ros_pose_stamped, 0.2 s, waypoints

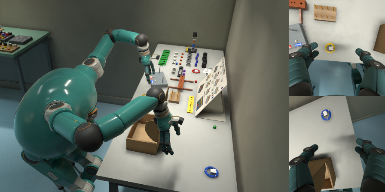R 573 -229 190, 37 1 -93, -29 -95 -12, 98, tips 0 -58 146, 12 56 147, -12 56 147. L 416 349 180, 27 -1 -96, -4 -100 -1, 98, tips 0 58 146, 12 -56 147, -12 -56 147. Base. Camera 532 -1084 943, -9 84 -53, 99 12 3
right_pose: {position: {x: 0.5732, y: -0.2294, z: 0.1898}, orientation: {x: -0.969, y: 0.156, z: -0.187, w: 0.034}}
right_gripper: {position: 0.0976}
right_thumb: {thumb_x: 0.0000, thumb_y: -0.0584, thumb_z: 0.1459}
right_index: {index_x: 0.0115, index_y: 0.0564, index_z: 0.1472}
right_middle: {middle_x: -0.0115, middle_y: 0.0562, middle_z: 0.1469}
left_pose: {position: {x: 0.4159, y: 0.3488, z: 0.1800}, orientation: {x: 0.991, y: -0.020, z: 0.134, w: 0.000}}
left_gripper: {position: 0.0976}
left_thumb: {thumb_x: 0.0000, thumb_y: 0.0583, thumb_z: 0.1457}
left_index: {index_x: 0.0115, index_y: -0.0562, index_z: 0.1465}
left_middle: {middle_x: -0.0115, middle_y: -0.0564, middle_z: 0.1469}
base: {forward: 0.0000, left: 0.0000, turn_left: 0.000}

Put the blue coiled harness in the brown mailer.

right_pose: {position: {x: 0.6271, y: -0.2222, z: 0.1859}, orientation: {x: -0.971, y: 0.127, z: -0.201, w: 0.023}}
right_gripper: {position: 0.0921}
right_thumb: {thumb_x: 0.0000, thumb_y: -0.0544, thumb_z: 0.1459}
right_index: {index_x: 0.0115, index_y: 0.0534, index_z: 0.1472}
right_middle: {middle_x: -0.0115, middle_y: 0.0532, middle_z: 0.1469}
left_pose: {position: {x: 0.3998, y: 0.3839, z: 0.1538}, orientation: {x: 0.994, y: -0.046, z: 0.094, w: 0.001}}
left_gripper: {position: 0.0954}
left_thumb: {thumb_x: 0.0000, thumb_y: 0.0583, thumb_z: 0.1467}
left_index: {index_x: 0.0115, index_y: -0.0543, index_z: 0.1467}
left_middle: {middle_x: -0.0115, middle_y: -0.0564, middle_z: 0.1459}
base: {forward: 0.0000, left: 0.0002, turn_left: 0.000}
